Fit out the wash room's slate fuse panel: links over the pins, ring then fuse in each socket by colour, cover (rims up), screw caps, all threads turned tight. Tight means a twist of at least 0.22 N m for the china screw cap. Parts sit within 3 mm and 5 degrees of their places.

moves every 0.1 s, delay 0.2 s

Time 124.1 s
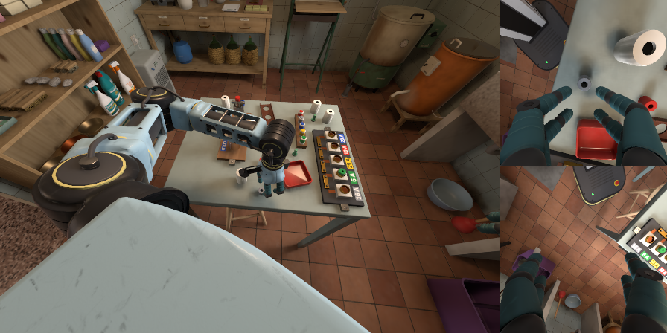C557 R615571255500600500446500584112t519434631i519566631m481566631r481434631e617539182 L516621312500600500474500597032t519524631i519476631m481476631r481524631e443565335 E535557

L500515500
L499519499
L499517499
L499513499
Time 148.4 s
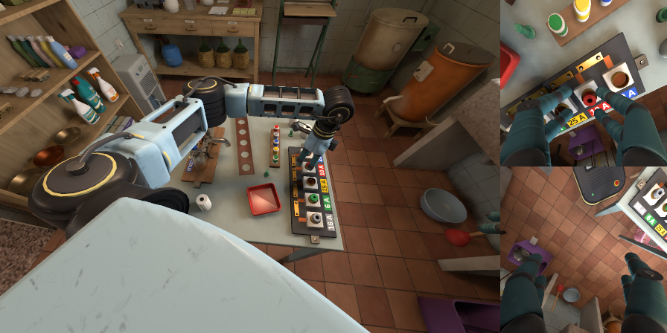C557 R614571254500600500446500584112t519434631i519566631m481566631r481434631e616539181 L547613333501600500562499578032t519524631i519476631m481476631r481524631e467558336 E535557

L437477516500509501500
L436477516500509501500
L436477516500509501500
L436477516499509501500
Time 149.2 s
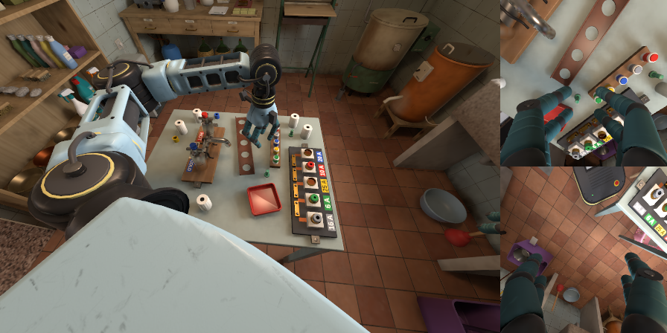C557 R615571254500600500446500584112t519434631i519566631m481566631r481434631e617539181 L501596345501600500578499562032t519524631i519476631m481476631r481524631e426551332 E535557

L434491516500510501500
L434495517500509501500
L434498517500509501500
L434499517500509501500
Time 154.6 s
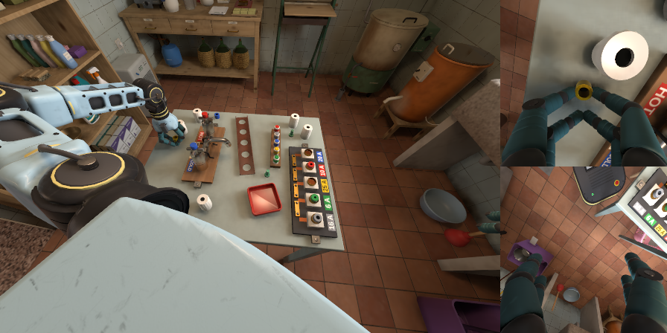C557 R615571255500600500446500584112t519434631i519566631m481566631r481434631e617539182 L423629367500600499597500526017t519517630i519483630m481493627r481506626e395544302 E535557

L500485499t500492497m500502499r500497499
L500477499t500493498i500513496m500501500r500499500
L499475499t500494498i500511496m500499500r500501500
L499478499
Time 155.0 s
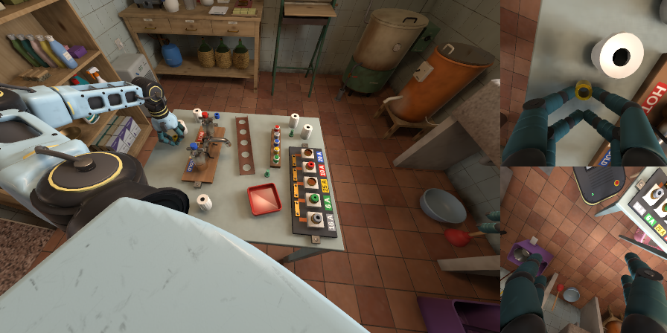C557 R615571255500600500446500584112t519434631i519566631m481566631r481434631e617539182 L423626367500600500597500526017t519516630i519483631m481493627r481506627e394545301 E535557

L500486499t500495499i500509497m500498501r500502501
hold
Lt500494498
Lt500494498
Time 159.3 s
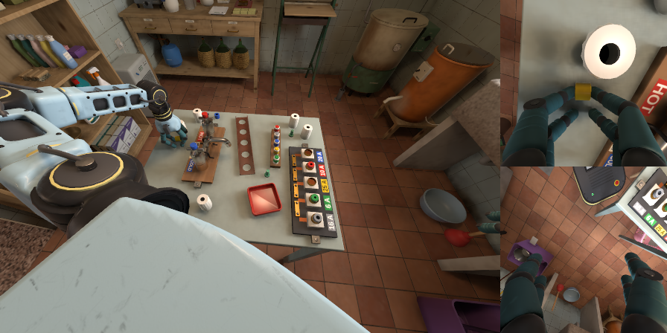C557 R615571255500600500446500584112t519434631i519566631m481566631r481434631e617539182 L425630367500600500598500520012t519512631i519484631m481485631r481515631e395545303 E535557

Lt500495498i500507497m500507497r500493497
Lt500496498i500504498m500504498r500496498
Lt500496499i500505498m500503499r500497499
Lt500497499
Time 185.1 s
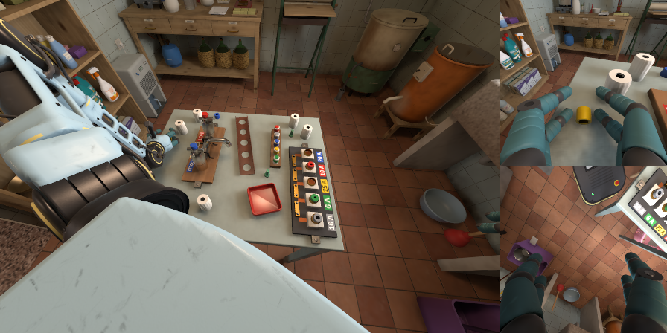C557 R615571255500600500446500584112t519434631i519566631m481566631r481434631e617539182 L413626372485542589599500517032t519524631i519476631m481476631r481524631e408529316 E535557

hold
hold
Lt500494500i500505500m500506500r500495500
hold
Lt500494500i500505500m500506500r500495500
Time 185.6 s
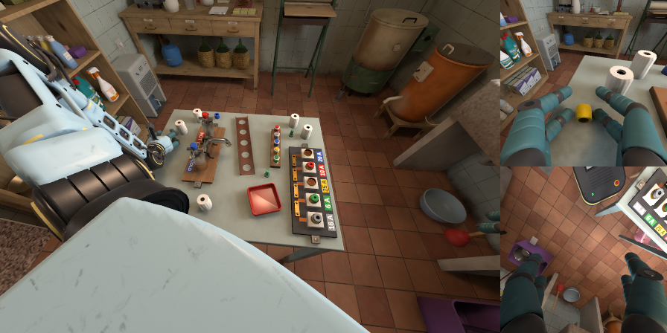C557 R615571255500600500446500584112t519434631i519566631m481566631r481434631e617539182 L413627372485542589599500517027t519521631i519478631m481479631r481522631e408529316 E535557

Lt500498500i500502500m500502500r500499500
Lt500495498i500507498m500507498r500493498
Lt500492497i500512496m500512496r500489496
Lt500492497i500513495m500513495r500487495
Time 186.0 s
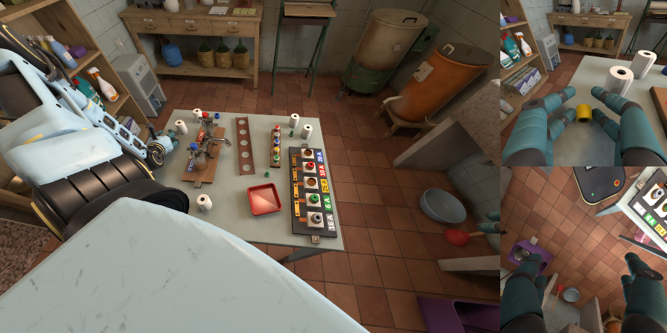C557 R615571255500600500446500584112t519434631i519566631m481566631r481434631e617539182 L413627372485542589599500517015t519515630i519484630m481483631r481518631e408529316 E535557

Lt500503501i500497501m500500501r500499500
L500498499m500500501r500499501
L500497499
L500494498497500500500t500502501m500502499
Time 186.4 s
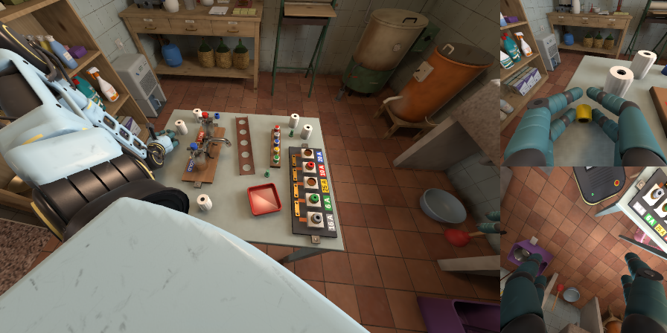C557 R615571255500600500446500584112t519434631i519566631m481566631r481434631e617539182 L414627372485542589599500517011t519515630i519487629m481482632r481518631e408529316 E535557

L501492497493501499500r500497500
L503490495487501498500
L505490493481501497500
L506491491476501496500m500503499r500497499
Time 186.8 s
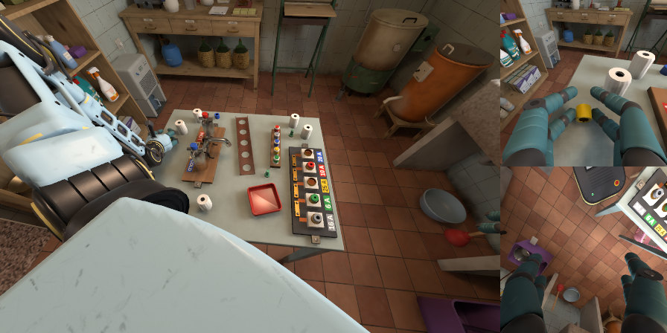C557 R615571255500600500446500584112t519434631i519566631m481566631r481434631e617539182 L414625371486549586599500516017t519517631i519484631m481482632r481518632e411523316 E535557

L507493490473502496500
L507495490472502496500r500496499
L507498490471502496500
L507499490471501496500m500504499
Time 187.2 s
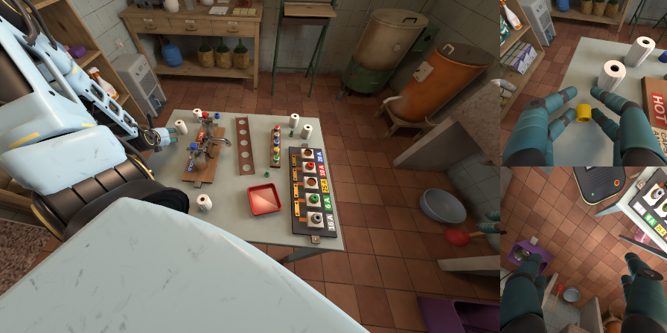C557 R615571255500600500446500584112t519434631i519566631m481566631r481434631e617539182 L416623368490573567599500514017t519517631i519484631m481482631r481518632e419509314 E535557

L507500490471501496500
L507501491472502496500m500504498r500496498
L506502492472502496500
L504502495472502497500m500505498
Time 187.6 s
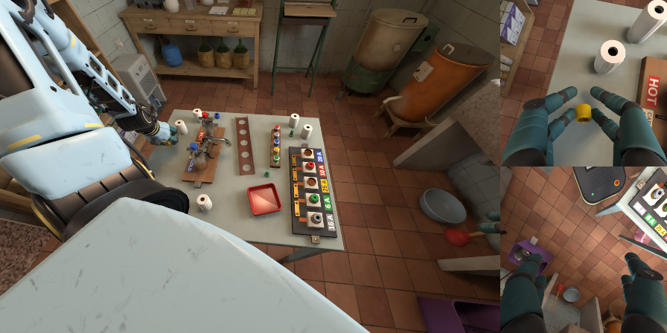C557 R615571255500600500446500584112t519434631i519566631m481566631r481434631e617539182 L419624364496594535599500511017t519517631i519484631m481482631r481517631e427503314 E535557

L502503498472502497500
L501504500476501497500m500505499r500495499
L500507500482501498500
L500509499489501499500
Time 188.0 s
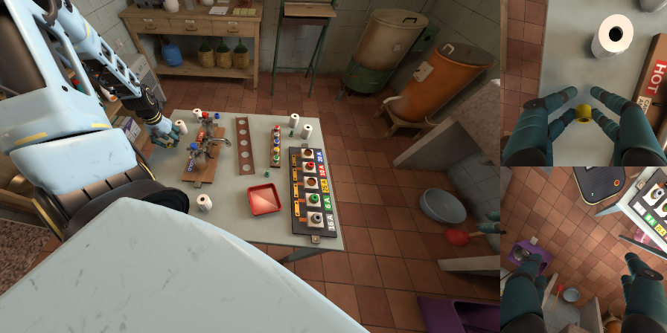C557 R615571255500600500446500584112t519434631i519566631m481566631r481434631e617539182 L420625363499600507600500509017t519517631i519484631m481482631r481517631e430506319 E535557

L500510499m500506499
L500509498r500495498
L499507499
L500504499
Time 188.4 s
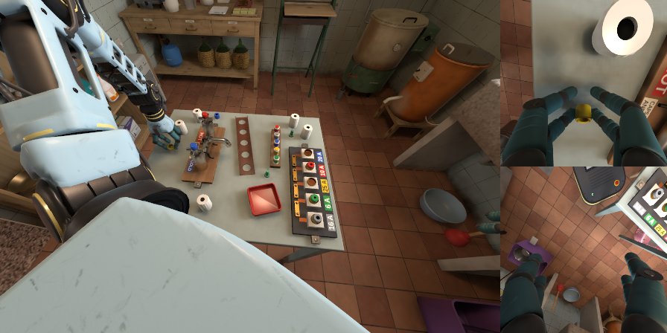C557 R615571255500600500446500584112t519434631i519566631m481566631r481434631e617539181 L420629362500600497600500509017t519517631i519484631m481483631r481517631e430511322 E535557

Lm500506498
Lr500494498
hold
hold
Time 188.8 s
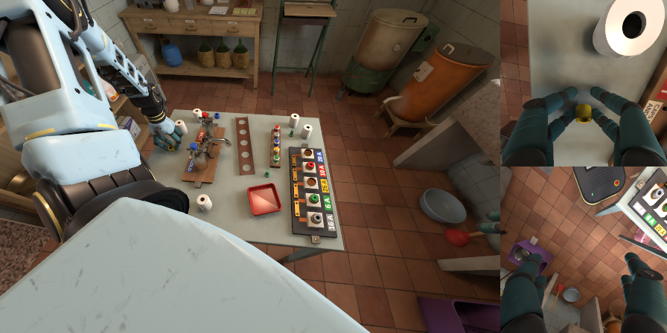C557 R615571255500600500446500584112t519434631i519566631m481566631r481434631e617539181 L420630363500600497600500509017t519517631i519484631m481483631r481517631e430512322 E535557

Lt500507500i500492500m500498498r500502499
Lm500497498r500504499
Lm500496498r500504499
Lm500496500r500504500
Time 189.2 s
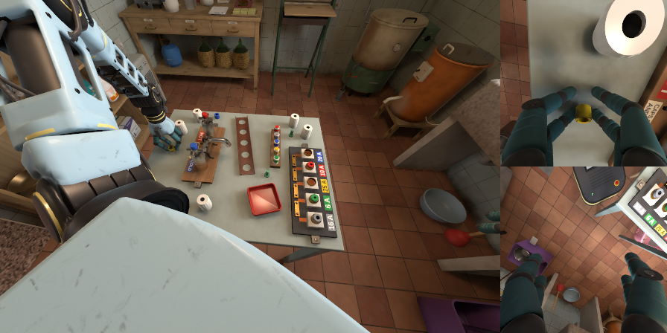C557 R615571255500600500446500584112t519434631i519566631m481566631r481434631e617539182 L420630363500600497600500509027t519522631i519479631m481481630r481519631e430512322 E535557

Lt500501500m500496501r500504500
Lr500503501
Lm500498501
hold
hold
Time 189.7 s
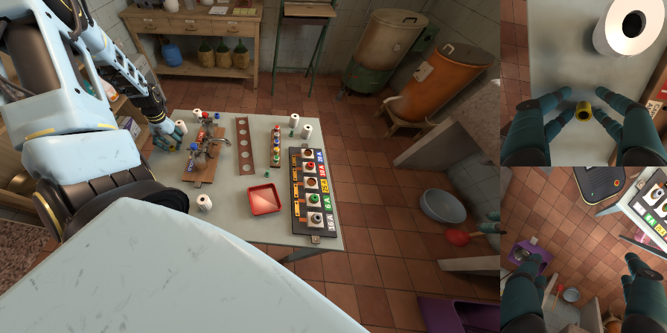C557 R615571255500600500446500584112t519434631i519566631m481566631r481434631e617539182 L420630363500600497600500509032t519524631i519476631m481476631r481524631e430512322 E535557

hold
L499498499
L499496499
L500493499
L500489498
L500486494
L500484490501499500500
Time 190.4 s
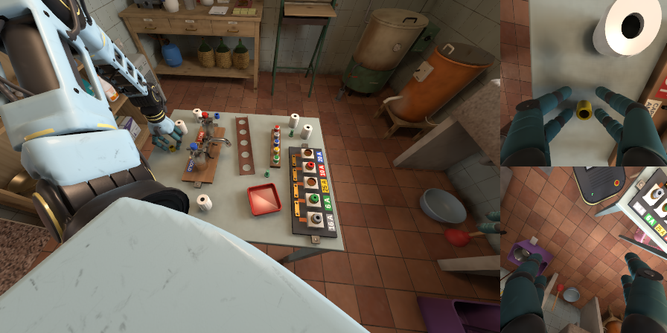C557 R615571255500600500446500584112t519434631i519566631m481566631r481434631e617539181 L420629362500600497600500509032t519524631i519476631m481476631r481524631e430510321 E535557

L501485485
L501488482502500500500e498485485
L502492482502500500500e496488486
L501495485
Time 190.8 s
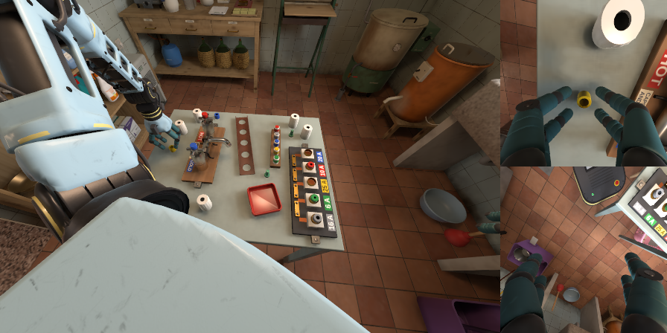C557 R615571255500600500446500584112t519434631i519566631m481566631r481434631e617539182 L421624359500600498600500509032t519524631i519476631m481476631r481524631e430505317 E535557

L501497490
hold
L500499498
hold
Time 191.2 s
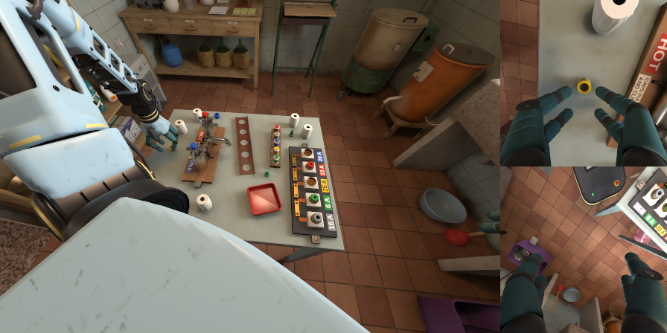C557 R615571255500600500446500584112t519434631i519566631m481566631r481434631e617539182 L421622355500600500600500509032t519524631i519476631m481476631r481524631e429502314 E535557

hold
hold
Le489502496
Le478504491
Le470508487
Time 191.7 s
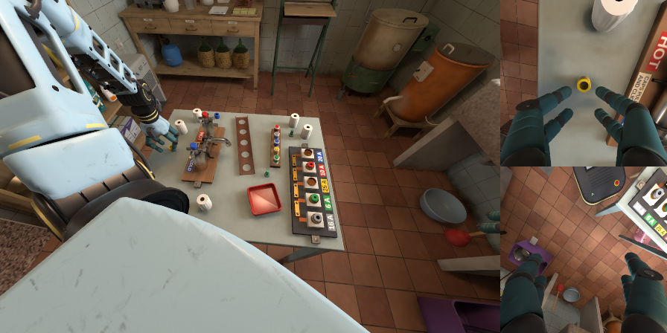C557 R615571255500600500446500584112t519434631i519566631m481566631r481434631e617539182 L421622354500600499600500509032t519524631i519476631m481476631r481524631e428502314 E535557

Le468511485
Le466514483
L500500499e465517482
Le465521481
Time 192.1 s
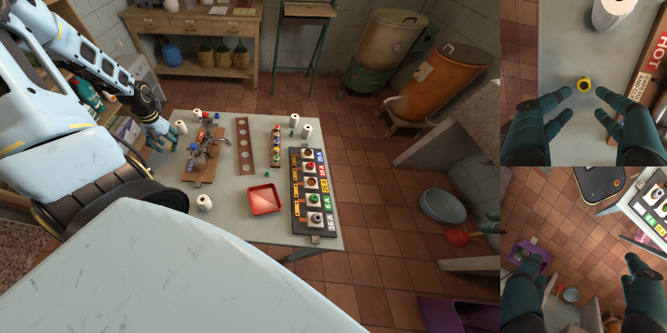C557 R615571255500600500446500584112t519434631i519566631m481566631r481434631e617539182 L421622354500600499600500509032t519524631i519476631m481476631r481524631e417506309 E535557

Le465525481
Le467528481
Le469530481
Le473532482
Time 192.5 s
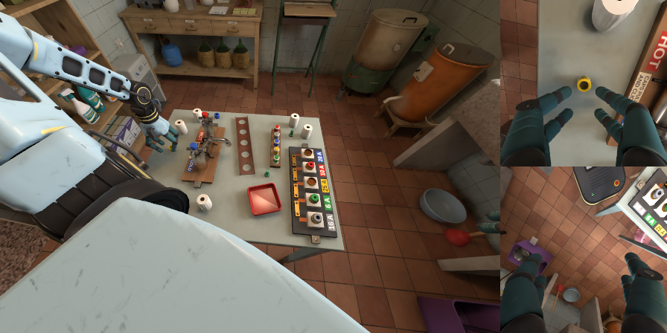C557 R615571255500600500446500584112t519434631i519566631m481566631r481434631e617539182 L421622354500600500600500509032t519524631i519476631m481476631r481524631e404514302 E535557

Le476533483
Le479534484
Le482534486
Le485533487
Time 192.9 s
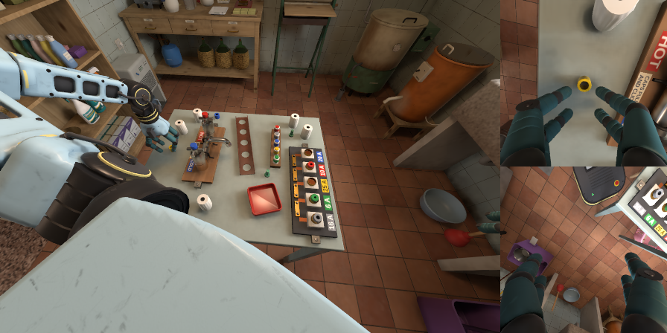C557 R615571255500600500446500584112t519434631i519566631m481566631r481434631e617539182 L421622354500600500600500509032t519524631i519476631m481476631r481524631e396525295 E535557

Le488532488
Le490533489
L501499500e492533490
Le495524493
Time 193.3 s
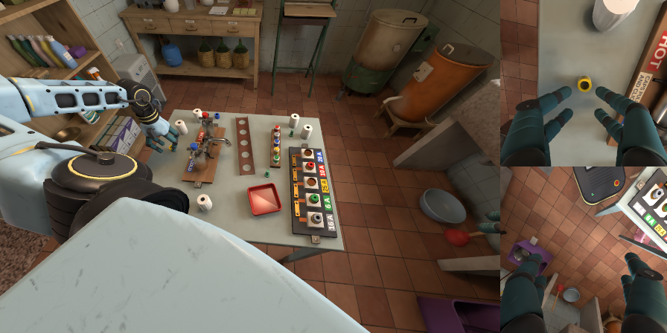C557 R615571255500600500446500584112t519434631i519566631m481566631r481434631e617539182 L421622354500600500600500510032t519524631i519476631m481476631r481524631e391537291 E535557

hold
hold
hold
hold
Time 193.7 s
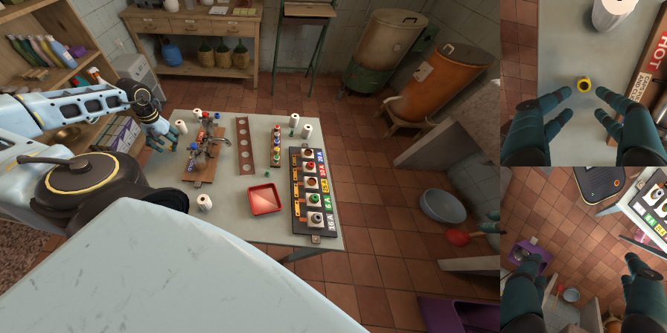C557 R615570255500600500446500584112t519434631i519566631m481566631r481434631e617539182 L421622354500600500600500509032t519524631i519476631m481476631r481524631e390542289 E535557

L500503498
L500508498
L500515498501501500500
L500518498
L500516498
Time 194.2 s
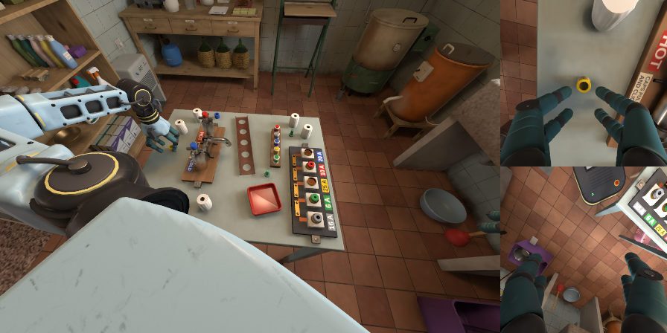C557 R615570255500600500446500584112t519434631i519566631m481566631r481434631e617539182 L421623354500600500600500509032t519524631i519476631m481476631r481524631e390542290 E535557

L500512498
hold
hold
L500500499
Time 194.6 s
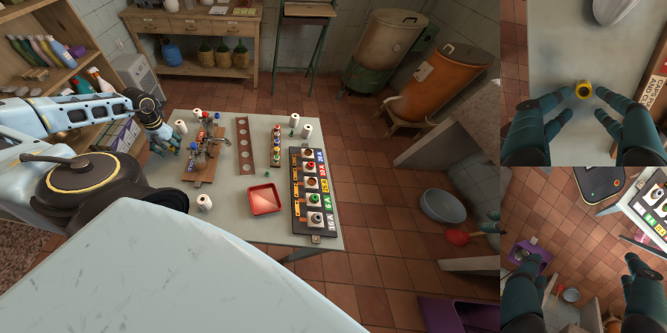C557 R615570255500600500446500584112t519434631i519566631m481566631r481434631e617539182 L421629354500600500600500509032t519524631i519476631m481476631r481524631e390543291 E535557

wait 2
Lt500495500i500504500m500505500r500495500
hold
Lt500495500i500504500r500495500
Lt500496500i500504500m500505500r500495500
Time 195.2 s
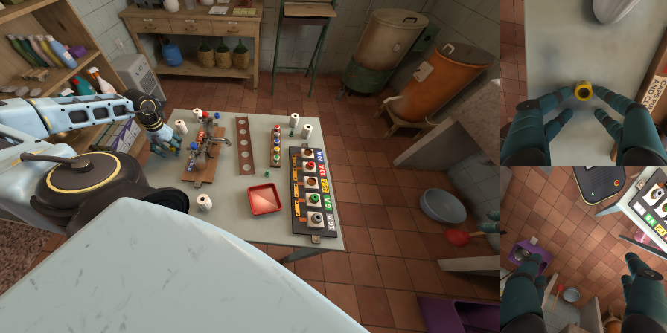C557 R615570255500600500446500584112t519434631i519566631m481566631r481434631e617539182 L421629354500600500600500509028t519522631i519477631m481478631r481522631e390543291 E535557

Li500504500
Lt500499500i500501500m500501500r500498500
Lt500496498i500505498m500505498r500494498
Lt500494498i500508497m500508497r500492497
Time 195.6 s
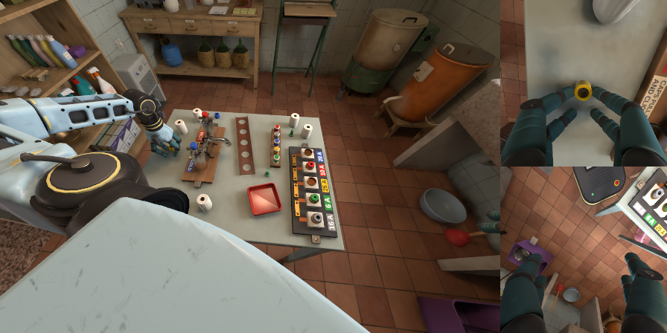C557 R615570255500600500446500584112t519434631i519566631m481566631r481434631e617539182 L421629354500600500600500509020t519517631i519481631m481483631r481517631e390543291 E535557

hold
Lt500495499i500508498
Lr500497499
hold
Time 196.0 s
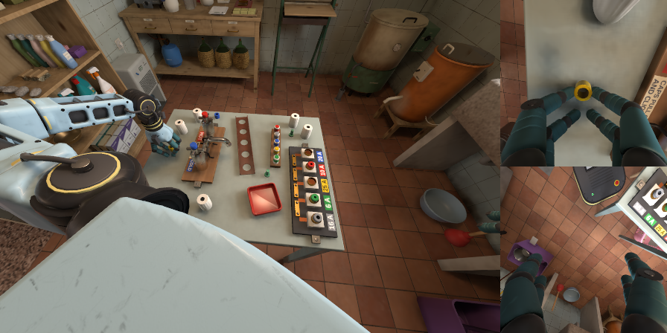C557 R615570255500600500446500584112t519434631i519566631m481566631r481434631e617539182 L421629354500600500600500509018t519516631i519482630m481490628r481510628e390543291 E535557

Lt500495498r500499500
hold
Lt500496499i500506498m500499501r500502501
Lm500498501
L500498499
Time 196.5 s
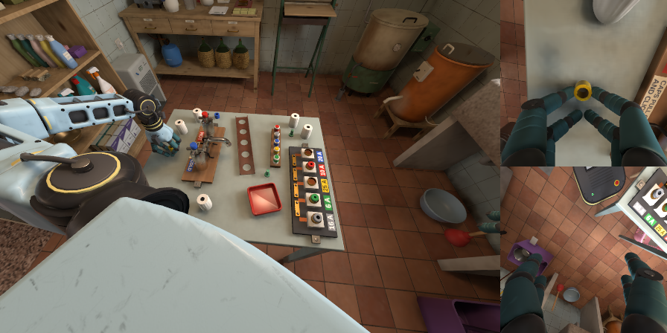C557 R615570255500600500446500584112t519434631i519566631m481566631r481434631e617539182 L421629354500600500600500509018t519516631i519482631m481491628r481508628e390543291 E535557

L500496499
L500490499t500497499i500505499m500498501r500502501
L500481499i500504499
L500475499t500498499m500498501r500503501e497501491
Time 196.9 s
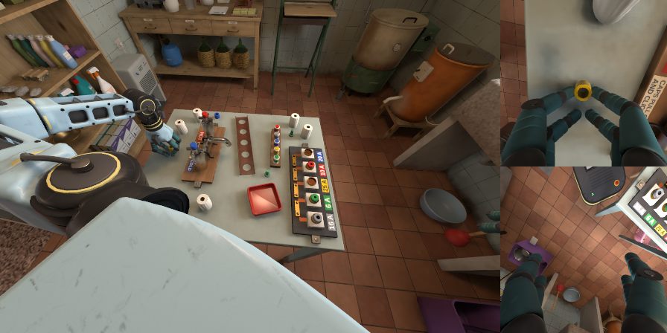C557 R615570255500600500446500584112t519434631i519566631m481566631r481434631e617539182 L421629354500600500600500509018t519516631i519482631m481489629r481510629e390542291 E535557

L500476499i500503499m500498500
L500482499m500498500
L500490499t500497499i500506498m500501499r500499499
Lt500495499i500509498m500504499r500496499
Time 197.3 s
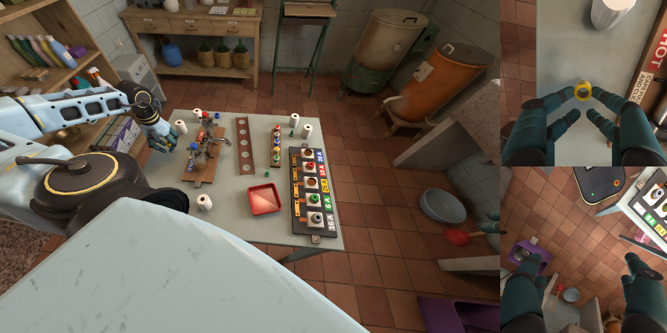C557 R615571255500600500446500584112t519434631i519566631m481566631r481434631e617539182 L421621354500600501600500509019t519516631i519481631m481487630r481513630e389543288 E535557

Li500509497r500496498
Lt500494498i500509497m500504499r500496499
Li500508497m500501499r500499499
L501496499t500496499i500505499m500498501r500502501
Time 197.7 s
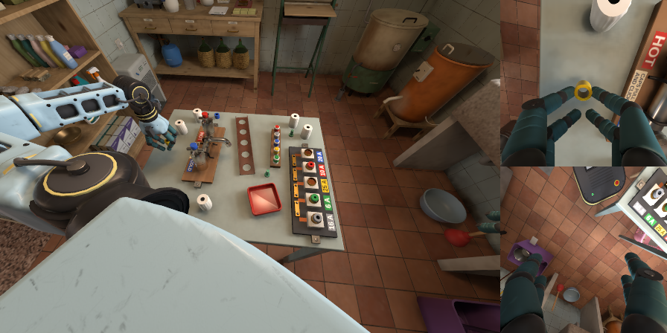C557 R615571255500600500446500584112t519434631i519566631m481566631r481434631e617539182 L421620354500600500600500509018t519516631i519482631m481490629r481510629e389543288 E535557

L502491499t500498500i500504499m500496502r500504502
L507482500i500504499
L514472500499500500500i500503499m500497501r500503501
L525462501t500498499m500497500r500503500
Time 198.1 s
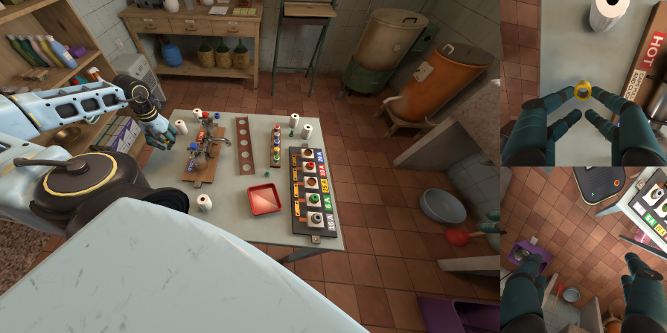C557 R615571255500600500446500584112t519434631i519566631m481566631r481434631e617539182 L422617354500600500600500509019t519517631i519481631m481488630r481511630e389542287 E535557

L536457501498500500500i500502499
L545459501498500500500m500498500r500502500
L552466499497500500500i500505499m500501500r500499500
L558477498497500500500t500495498i500509497m500506498r500495498
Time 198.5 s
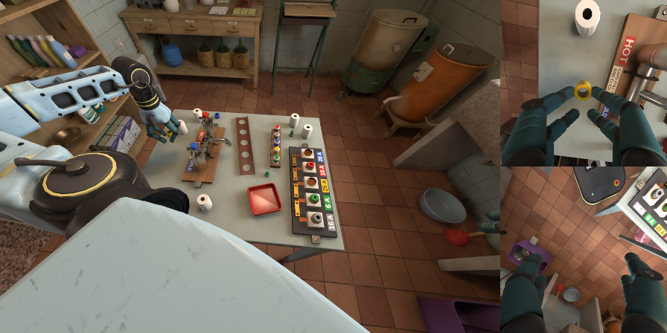C557 R615571255500600500446500584112t519434631i519566631m481566631r481434631e617539182 L431605355500600499600500509019t519516631i519481631m481486630r481514630e391543292 E535557

L564487496497500499500t500494498i500510497r500494498
L567494495497500499500m500505498r500495498
L568498493497500499500
L567499490497500499500m500501500r500499500
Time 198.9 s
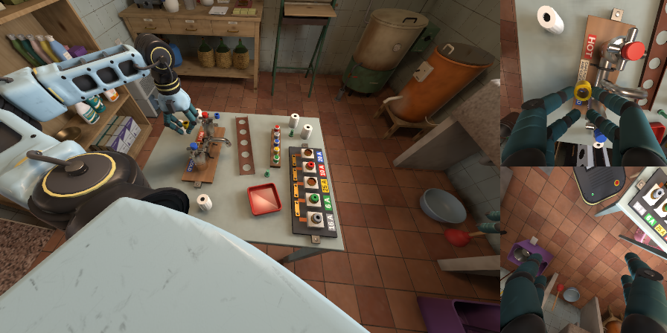C557 R615571255500600500446500584112t519434631i519566631m481566631r481434631e617539182 L452597354500600496600501509018t519516631i519482631m481490629r481510628e397545306 E535557

L567500487497500499500t500495499i500508498
L566501484497500499500t500496499m500499501r500501501e540508539
L565503482497500499500i500507498m500498501r500502501e544506536
L564506479t500497499i500505498m500497501r500503501e546505532
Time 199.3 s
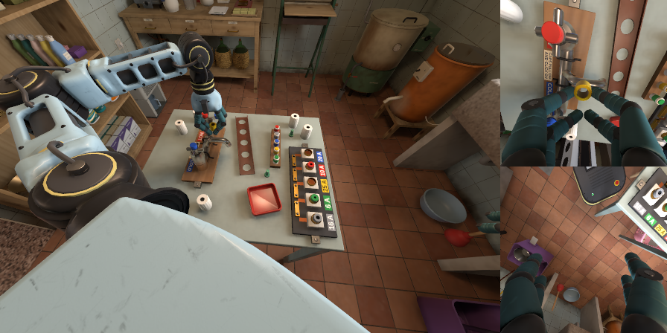C557 R615571255500600500446500584112t519434631i519566631m481566631r481434631e617539182 L476597351500600492600501509018t519516631i519482631m481491628r481508628e410548321 E535557

L562510475498500499500t500498499i500504498m500496501r500504501
L560514471497500499500i500503499m500496501r500504501
L558516469t500498500
L557517468497500499500t500496499i500508498m500502499r500498499
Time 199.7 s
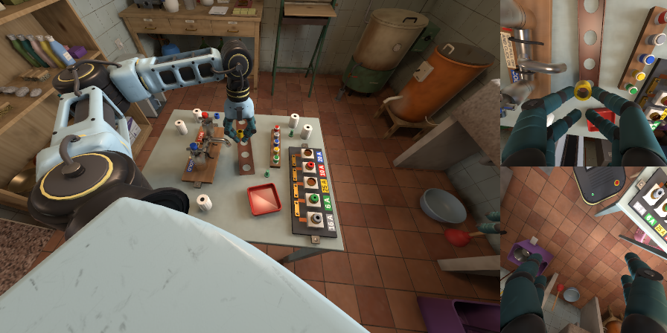C557 R615571254500600500446500584112t519434631i519566631m481566631r481434631e617539181 L498600343500599489600501509019t519516631i519481631m481488629r481512629e426551332 E535557

L558518468t500494498i500510497m500505498r500495498
L558518468497500498500
L558518468497499498500i500508498m500502500r500497500e556511505
L557518468t500495499r500500501e557509501
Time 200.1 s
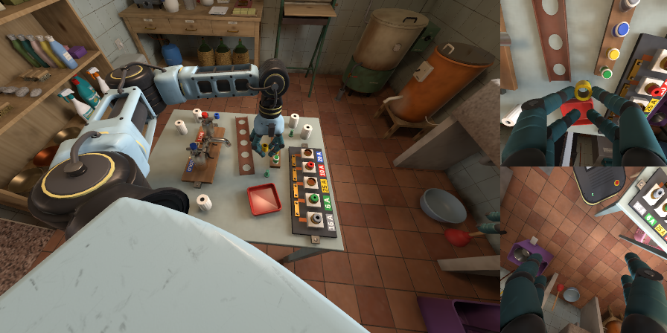C557 R615571254500600500446500584112t519434631i519566631m481566631r481434631e617539181 L519606332500599485600501508018t519516631i519482631m481490629r481510628e445555337 E535557

L557518468498500499500t500496499i500507498m500499501r500501501
L554517469498500499500t500497499i500506498m500498501r500503501
L549515472498500499500t500498499i500504499m500497501r500503501
L540512478498500498500m500496501r500504501
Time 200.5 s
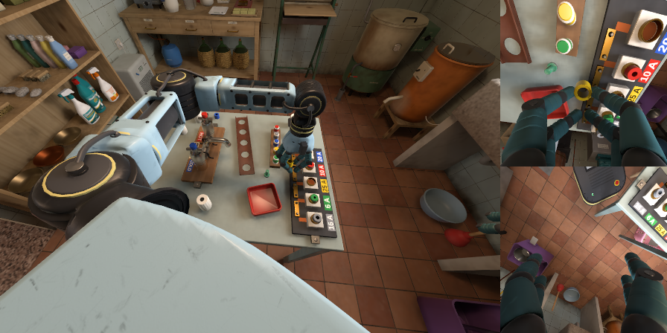C557 R615571254500600500446500584112t519434631i519566631m481566631r481434631e617539181 L540612321500598482600501509018t519516631i519482631m481490629r481509629e466559336 E535557

L528509485t500498500i500503499
L516506491m500497501
Lt500496499i500505498m500501500r500499500
Lt500497499m500501500r500499500
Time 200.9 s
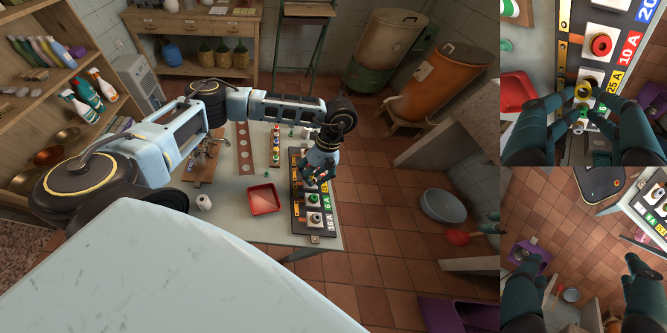C557 R614571254500600500446500584112t519434631i519566631m481566631r481434631e616539182 L553616313501598480600501509019t519517631i519482631m481487630r481513630e477561333 E535557

Li500504499m500499500r500501500
Lt500498499i500503499
hold
Li500502499
